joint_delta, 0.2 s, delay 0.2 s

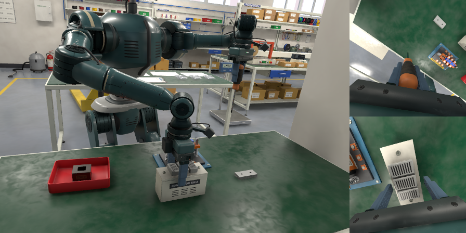R joints 80 28 -99 75 -95 75 -21, 535 -153 73, 1 0 -100, 94 -35 0, 80. L joints 95 57 -78 111 -82 104 58, 417 256 300, 0 0 -100, 6 -100 0, 29. Torso joints 457. Base. Camera 960 -567 470, -69 63 -35, 65 75 8

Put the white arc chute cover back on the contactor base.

R500500500499500499500473 L500500500500500500500472 B500500500
